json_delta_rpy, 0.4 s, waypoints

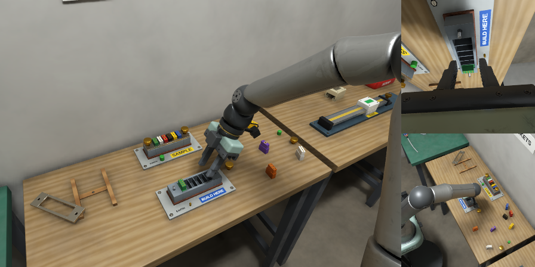R 508 24 92, 3 46 -89, -100 5 0, 38. Camera 83 303 632, 66 -40 -64, -49 -87 3

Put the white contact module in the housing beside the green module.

{"arm": {"position": {"x": -14.2, "y": -130.9, "z": 4.5}, "rotation": {"roll": 2.8, "pitch": -0.1, "yaw": -7.1}, "grip": 0.38}}
